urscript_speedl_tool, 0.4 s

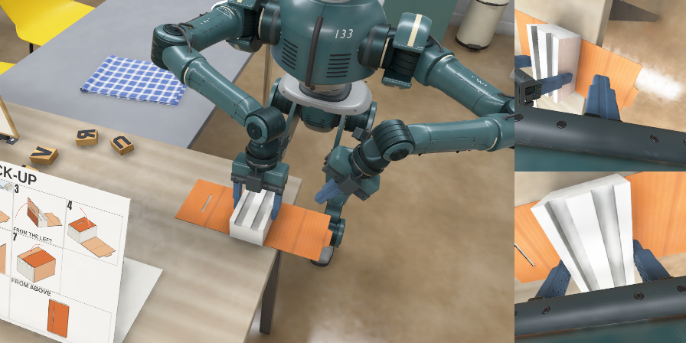R 26 720 603, -5 98 -17, 95 -1 -32, 76. L 166 685 609, -50 86 7, 82 50 -27, 0. Base. Camera 1562, 3 71 70, 100 -4 0

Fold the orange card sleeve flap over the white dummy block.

speedl(in_tool([-0.001, 0.000, -0.006, 0.00, 0.01, 0.00]), a=5) # right
rq_move(52) # right
speedl(in_tool([0.000, 0.000, 0.000, 0.00, 0.00, 0.00]), a=5) # left
rq_move(255) # left
set_base([0.000, 0.000, 0.000])
